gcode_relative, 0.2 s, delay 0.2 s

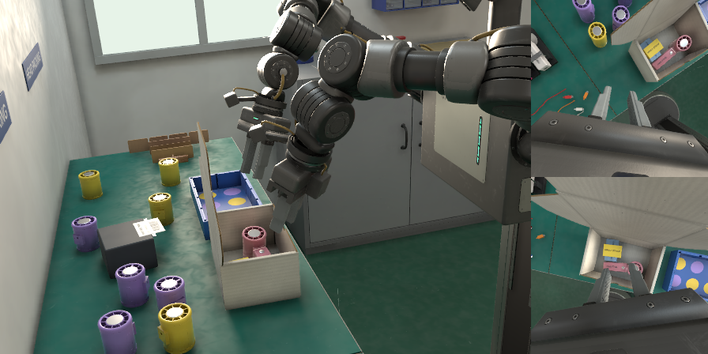R 580 -33 240, 35 14 -92, 42 -91 2, 32. L 579 224 250, 27 -26 -93, -72 -70 -1, 30. Base. Camera 774 1085 697, -18 -91 -39, -97 22 -7

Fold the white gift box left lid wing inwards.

T1 G91 G1 X-0.7 Y-22.5 Z24.1 A-0.7 B1.2 C8.6 S30.1
T2 G91 G1 X19.7 Y-7.5 Z3.9 A0.9 B0.3 C-8.1 S30.0
